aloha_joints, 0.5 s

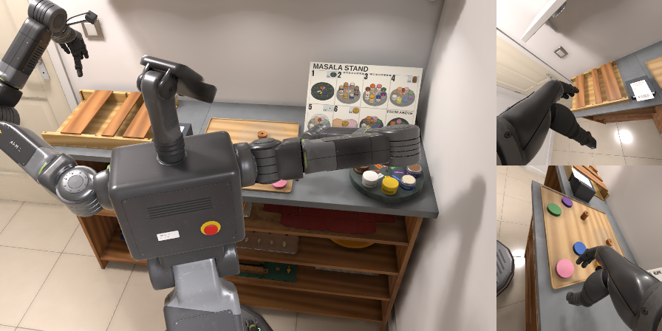R joints 64 104 -92 131 75 -29 0, 280 -361 66, -3 -2 -100, 86 51 -3, 63, tips 15 8 124, 24 85 125, 6 86 125, -10 40 66, -21 39 59. L joints 112 45 -65 90 79 -102 41, 493 242 465, 1 0 -100, -100 2 -1, 96, tips 15 12 123, 21 -106 124, 4 -106 125, -13 -107 122, -28 -104 102. Torso joints 341. Base. Camera -759 -54 1053, 74 -12 -66, -20 -98 -5
[1.948, 0.783, -1.138, 1.573, 1.375, -1.787, 0.710, 1.00, 0.015, 0.012, 0.123, 0.021, -0.106, 0.124, 0.004, -0.106, 0.125, -0.013, -0.107, 0.122, -0.028, -0.104, 0.102, 1.110, 1.814, -1.608, 2.295, 1.311, -0.514, -0.001, 0.65, 0.015, 0.008, 0.124, 0.024, 0.085, 0.125, 0.006, 0.086, 0.125, -0.010, 0.040, 0.066, -0.021, 0.039, 0.059, 0.341, 0.000, 0.000, 0.000]

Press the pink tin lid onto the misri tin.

[1.948, 0.783, -1.138, 1.572, 1.375, -1.786, 0.710, 1.00, 0.015, 0.012, 0.123, 0.021, -0.106, 0.124, 0.004, -0.106, 0.125, -0.013, -0.107, 0.122, -0.028, -0.104, 0.102, 1.093, 1.694, -1.642, 2.287, 1.123, -0.502, 0.157, 0.65, 0.015, 0.007, 0.124, 0.024, 0.086, 0.126, 0.006, 0.086, 0.125, -0.010, 0.040, 0.066, -0.021, 0.039, 0.059, 0.341, 0.000, 0.000, 0.000]
